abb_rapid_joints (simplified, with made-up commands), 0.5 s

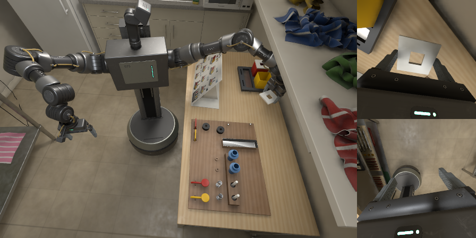R joints 137 33 -129 103 -72 35 152, 511 -302 152, 0 0 -100, 0 -100 0, 110. L joints -28 129 -32 60 -39 59 14, 342 806 107, 1 0 -100, 96 26 0, 91. Torso joints 611. Base. Camera 982 104 949, -54 9 -84, 14 99 2
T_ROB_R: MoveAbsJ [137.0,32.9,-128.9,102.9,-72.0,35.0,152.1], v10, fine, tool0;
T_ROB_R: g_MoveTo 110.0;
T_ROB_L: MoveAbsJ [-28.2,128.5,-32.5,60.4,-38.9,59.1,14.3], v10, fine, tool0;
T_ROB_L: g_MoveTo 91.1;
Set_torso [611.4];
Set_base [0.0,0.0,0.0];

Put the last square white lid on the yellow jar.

T_ROB_R: MoveAbsJ [137.0,32.8,-128.9,102.7,-72.0,35.0,152.1], v10, fine, tool0;
T_ROB_L: MoveAbsJ [-13.3,129.8,-53.2,64.3,-34.0,61.9,-8.2], v300, fine, tool0;
T_ROB_L: g_MoveTo 83.0;
Set_base [-0.1,0.0,0.0];
